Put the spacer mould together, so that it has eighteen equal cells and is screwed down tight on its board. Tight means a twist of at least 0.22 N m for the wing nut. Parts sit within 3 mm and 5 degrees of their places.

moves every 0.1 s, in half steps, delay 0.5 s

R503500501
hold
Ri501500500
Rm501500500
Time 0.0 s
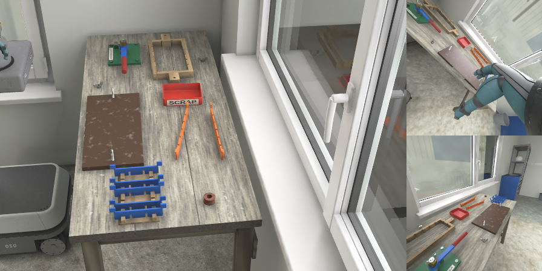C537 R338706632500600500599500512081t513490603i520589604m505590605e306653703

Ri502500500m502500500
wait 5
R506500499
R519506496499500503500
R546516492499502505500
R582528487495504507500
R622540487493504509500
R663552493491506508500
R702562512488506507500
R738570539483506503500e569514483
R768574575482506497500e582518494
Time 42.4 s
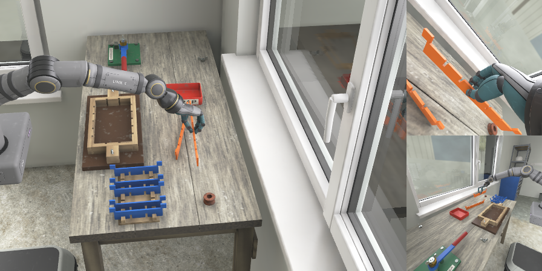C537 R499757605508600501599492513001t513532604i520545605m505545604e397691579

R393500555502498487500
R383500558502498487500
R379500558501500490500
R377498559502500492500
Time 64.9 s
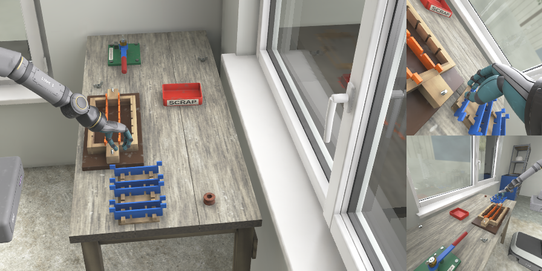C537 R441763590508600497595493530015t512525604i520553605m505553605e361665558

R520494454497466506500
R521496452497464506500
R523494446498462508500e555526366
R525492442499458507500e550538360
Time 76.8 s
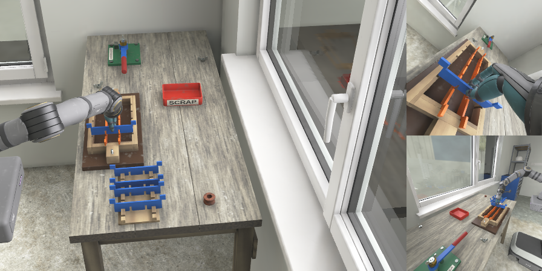C537 R430767622497600504497496600000t512531604i520543606m506545605e407694526

hold
hold
hold
hold
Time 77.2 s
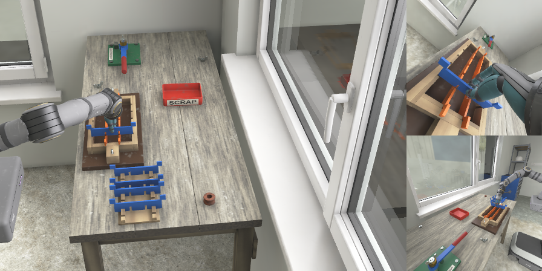C537 R430769622497600504497496600000t513531604i520543606m506545605e407695526

R501508497
R501516497
R502526499501500502500
R502530499
R502526499501498502500
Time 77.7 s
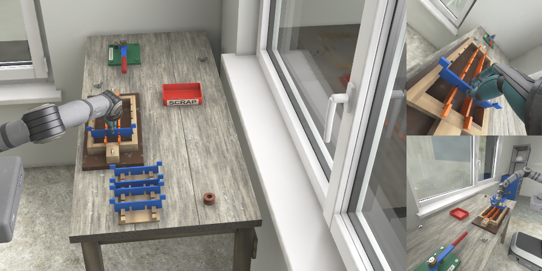C537 R430770622497600504497496600000t513531604i520543606m506545605e408695526

R499520498
hold
hold
hold
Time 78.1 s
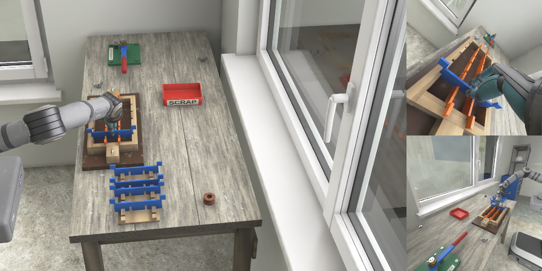C537 R430773622497600504497496600000t513531604i520543606m506545605e408698527

Rt502510496i498495498m499496498
Rt501504499i499498499m500499499
Rt500499500i500501500m500501500
Rt500498500m500501500
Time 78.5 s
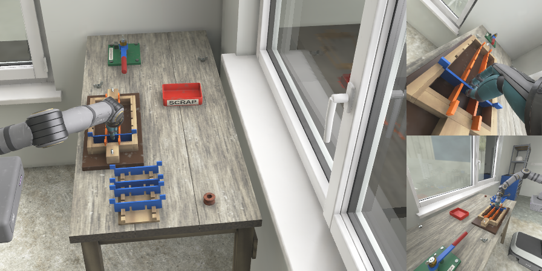C537 R430776622496600504496496600000t513531604i520543606m506545605e409699527

Rt500498500i500501500m500502500
R502500499t501498500i500502500m500502500
Rt501495500i500507500m500506500
Rt500496500i500509500
Rt500498500i500506500
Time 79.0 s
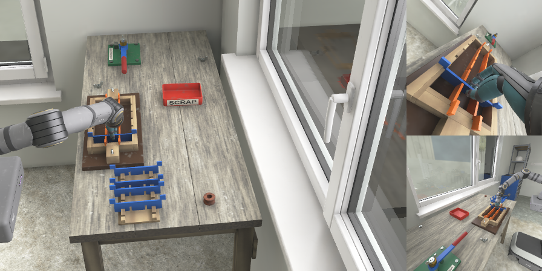C537 R430776622496600504496496600003t512530604i520544606m506546605e409699527

Rt500501500
hold
hold
R499490498i500500499
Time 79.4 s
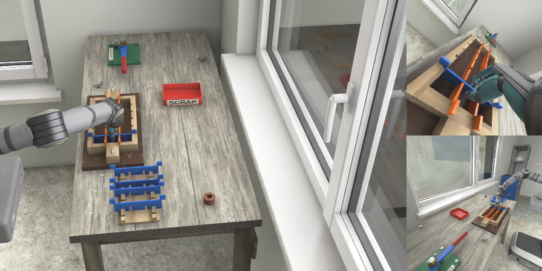C537 R430776622496600504496496600013t513525604i520550606m506551605e409700527

R499478498
R499458498
R502444495
R507438480
R514444460t500498500i500502500m500502500
R524458432500498500500
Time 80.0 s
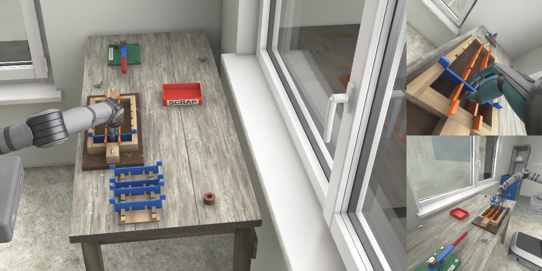C537 R430776622496600504496496600014t513526604i520552605m506552605e409699527

R534474405502496499500m500502500
R541486385e491510406
R546494373502496499500
R547498368502496499500
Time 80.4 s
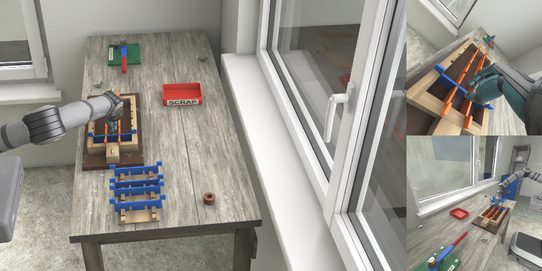C537 R431768620496600504496496600014t513526604i520553605m506552605e407694524

R546500366502496499500
R546498366502496499500
R545500364502494499500
R546498366
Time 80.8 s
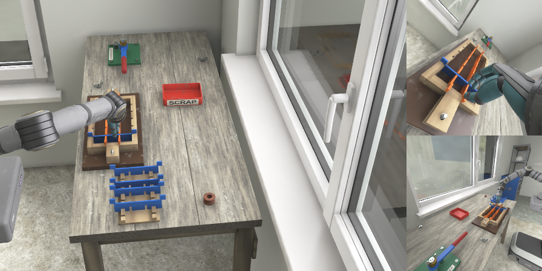C537 R436763606497600505494495600018t513524604i520554605m506555605e406694510

R548500365502496499500
R548500365502496499500e476530445
R546500366502496499500e477532451
R545500372502496499500
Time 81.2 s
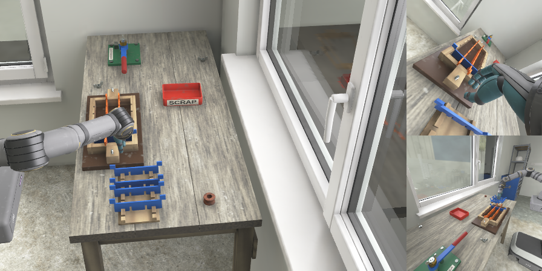C537 R444763585497600506492494599018t513524604i520555605m506555605e402698496

R539500382502496499500
R532500406
R524500432
R514500460500498500500
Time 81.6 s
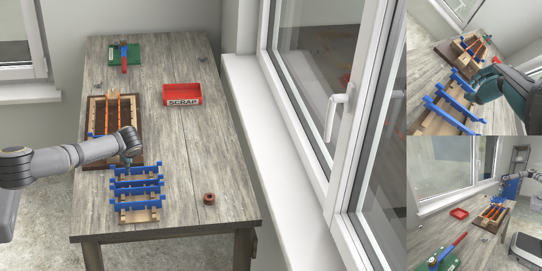C537 R452763564498600508489492599018t513524604i520555605m506555605e398702486

hold
hold
R501500497
hold
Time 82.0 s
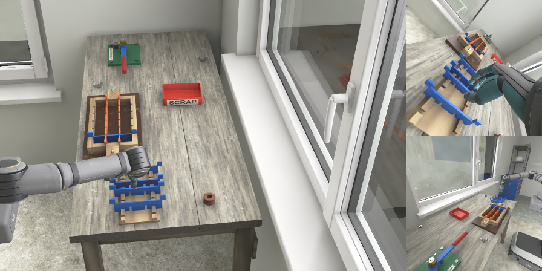C537 R458763546499600509488491599018t513524604i520555605m506555605e396705482

hold
R500512500
R501526502
R499548503
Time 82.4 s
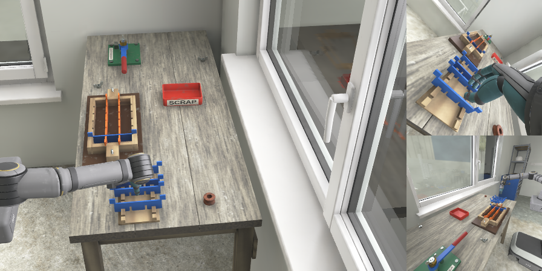C537 R459763542498600509487491599018t513524604i520555605m506555605e396706482

R498560501
R498564501
R500558500
R500544500
R500530500499500498500
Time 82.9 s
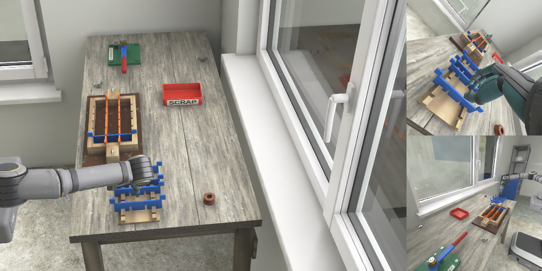C537 R459767542498600509487491599018t513524604i520555605m506555605e396707482

R500516500
hold
R500502500
hold
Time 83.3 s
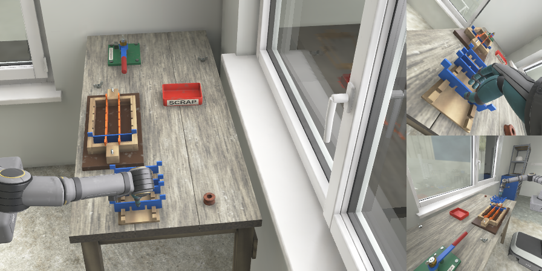C537 R459776542498600509487491599018t513524604i520555605m506555605e397712482

hold
Rt500505500i500496500m500495500
hold
Ri500496500m500495500
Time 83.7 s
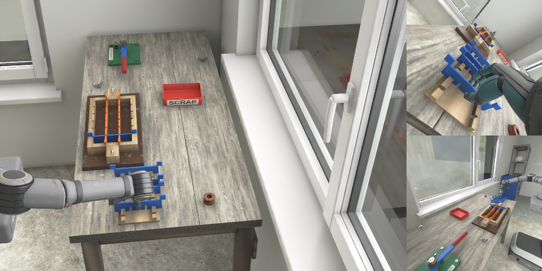C537 R459778542499600508487491599018t513524604i520555605m506555605e397712482

Rt500504500i500496500m500495500
Rt500504500i500496500m500495500
Rt500504500i500496500m500495500
Rt500504500i500495500m500495500
Rt500499500i500495500m500500499
Rt500502499i500499500m500498499
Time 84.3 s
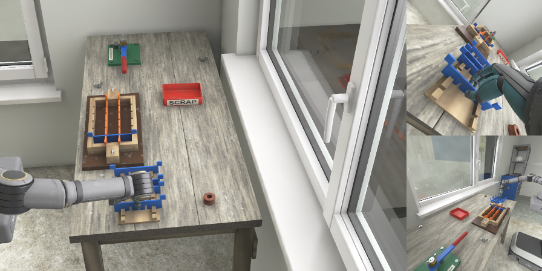C537 R459778542499600509487491599009t513529604i520550605m506549605e397712482

Rt500508498i499498499m499495498
Rt501514495i498497498m499493497
Rt501515494i498495497m499492496
Ri499494497
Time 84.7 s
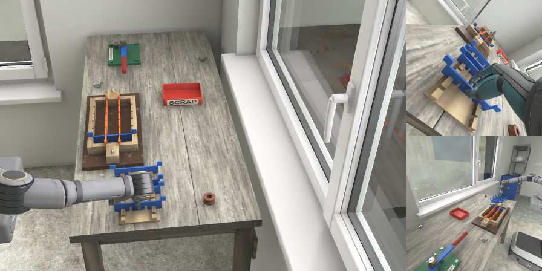C537 R459778542499600509487491599002t513531605i520546606m506546606e397712482

hold
Ri499494498
Rm499492496
hold
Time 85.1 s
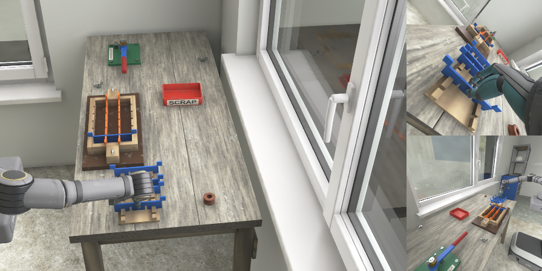C537 R459778542499600508487491599001t513532604i520546605m505545606e397712482

hold
R500490500
R500476500
R500454500
R500436500e494474497
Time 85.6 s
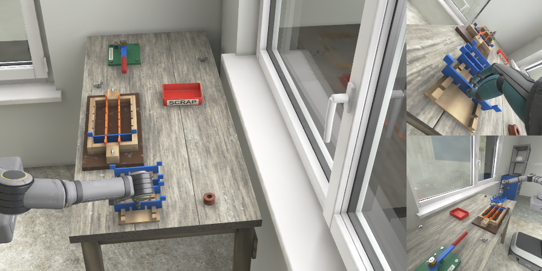C537 R459778542499600509487491599000t513532604i520545605m505545606e397712482

R498422501e494470497
R498418508
R491428528
R482442554
R470462586
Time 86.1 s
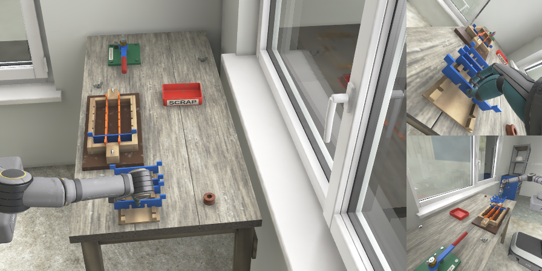C537 R459774542499600509487491599000t513532604i520545605m505545606e397710482

R461480611
R455492628
R455498636
R452498639
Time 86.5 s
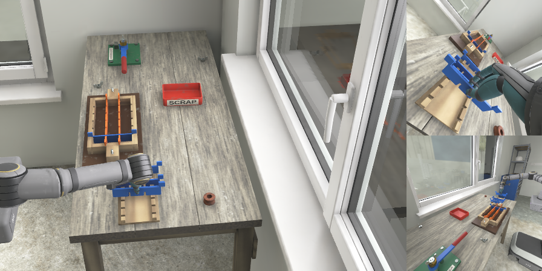C537 R459762544499600508487492599000t513532604i520545605m505545606e396704482

R453500641e532488560
R453498641
R453498641
R452498639
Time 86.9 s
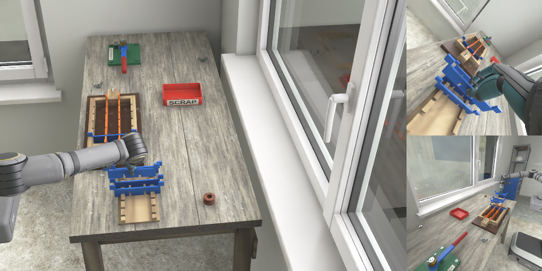C537 R453759562499600508487492599000t513532604i520545605m505545606e398700488

R450500640
R452498639
R452498639
R453500637
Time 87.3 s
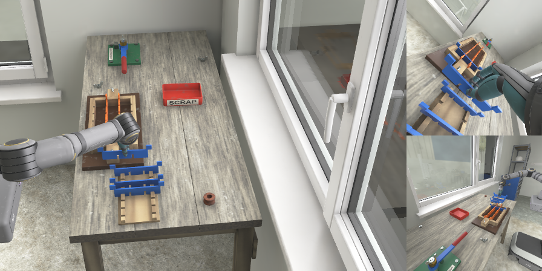C537 R445759584499600508487492599000t513532604i520545605m505545606e403697498

R454502631
R461512611
R470524586
R481530552
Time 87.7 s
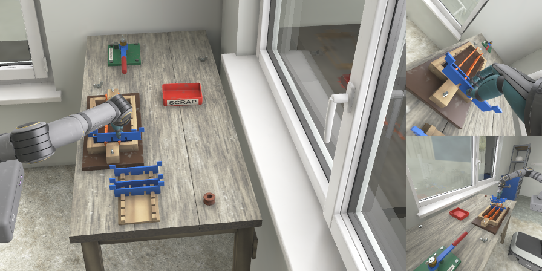C537 R437759607499600508487492599000t513532604i520545605m505545606e407695514

R491528525
R498520508500500500500
hold
hold
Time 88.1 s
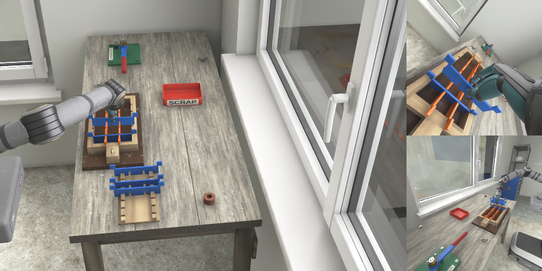C537 R430760627499600508487492599000t513532604i520545605m505545606e407695529

Rt501513495i498493497
hold
hold
R500502500502498499500
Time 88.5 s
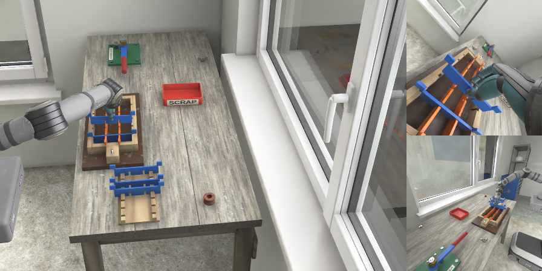C537 R429764632499600508487492599000t513532604i520545605m505545606e408698533

R500508500502496499500
R501514502502496499500
R501518502502494499500
R501522502
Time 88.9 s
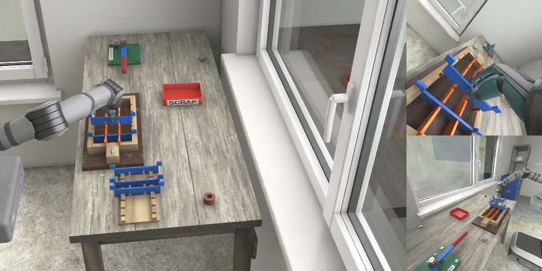C537 R429765632499600508487492599000t513532604i520545605m505545606e408698533

R500520500
R500518500
R499514498
hold
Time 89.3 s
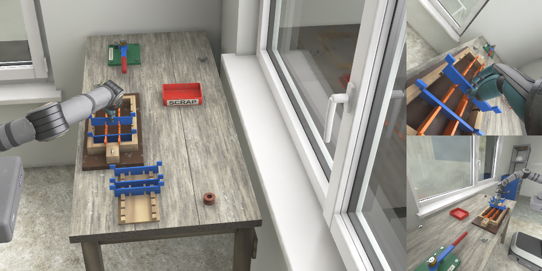C537 R429766632499600509485491598000t513532604i520545605m505545606e408699533

hold
hold
hold
R500506500
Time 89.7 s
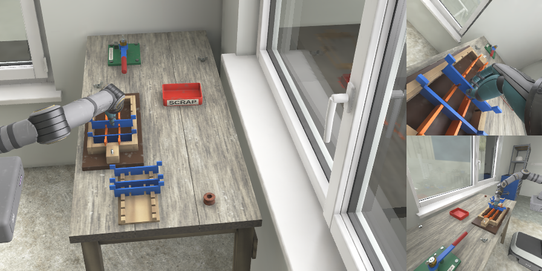C537 R429770632499600509483491598000t513532604i520545605m505545606e409702534

R500514500499500498500
R499524498
R499530498e504520500
R499526498
R502520499
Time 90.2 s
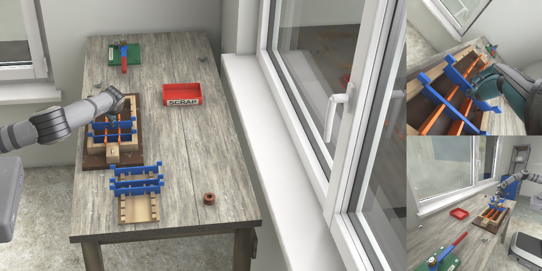C537 R429770632499600509483491598000t513532604i520545605m505545606e409702534

hold
hold
hold
R499502498t500510497i499495498m500494497
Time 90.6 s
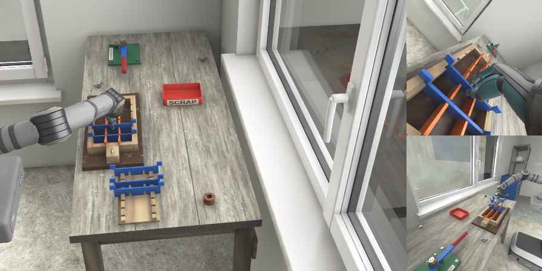C537 R428774632500600508483492598000t513532604i520545605m505545606e409704534

Rt500503499i500498499m500498499
Rt500499500i500501500m500501500
Rt500499500i500502500m500502500
Rt500499500i500502500m500502500
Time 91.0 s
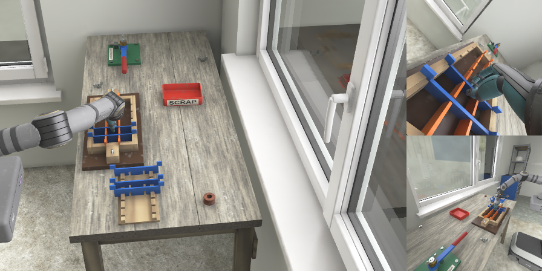C537 R429776632500600509483492598000t513532604i520545605m505545606e410705534

Rt500498500i500503500m500502500
Rt500495500i500505500m500506500
Rt500496500
Rt500498500
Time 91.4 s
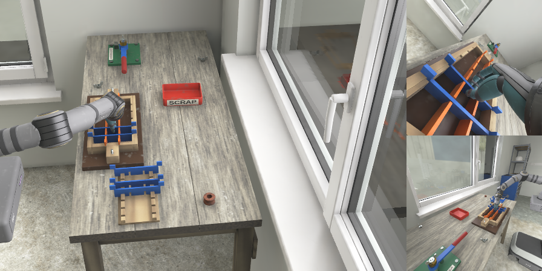C537 R429776632500600509483492598003t512530604i520547605m505546606e410705534

hold
hold
hold
R501488497
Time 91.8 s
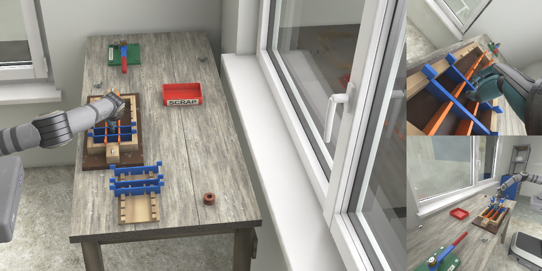C537 R429777632500600508483492598012t512527604i520551605m505551606e410706534

R501476497
R501454497
R503440494
R510436476
R517442452t500498500i500503501m500502500
R530460419
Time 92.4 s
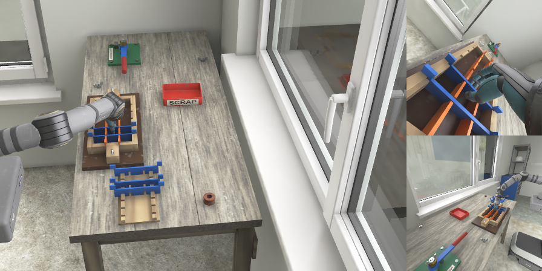C537 R429776632500600508483492598014t512526604i520552605m505552606e410705534

R541476392500502500500i500502500
R549490374
R550496364
R551498361
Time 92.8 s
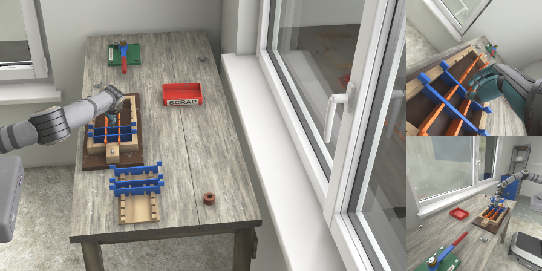C537 R429767631500600509483492598014t512526604i520552605m505553606e409700530

R551500359499502503500e482516402
R551500359
R551500359
R552498360
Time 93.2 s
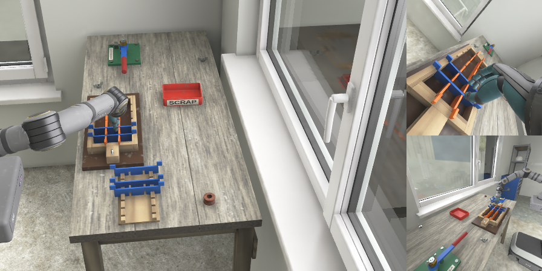C537 R436763614500600509484491598018t512524604i520555605m505554606e408698516

R552500360498502501500
R550498364
R546500373499502503500
R538498396
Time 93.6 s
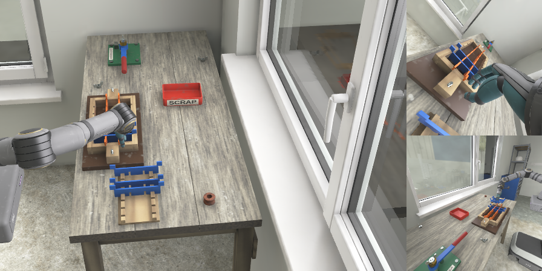C537 R444763592500600509485491598018t512524604i520555605m505554606e405700500

R529500422
R517500453
R508500477
hold
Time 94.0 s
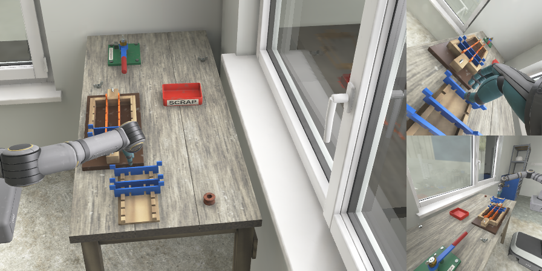C537 R452763570499600509486492599018t512524604i520555605m505554606e401702490

hold
hold
hold
hold
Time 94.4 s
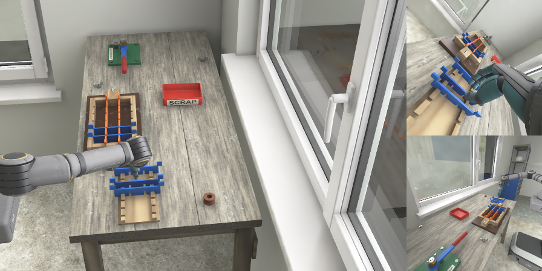C537 R457763558498600509486491599018t512524604i520555605m505554606e399704488

hold
R499500503
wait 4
R500512500e500512496
R500526500
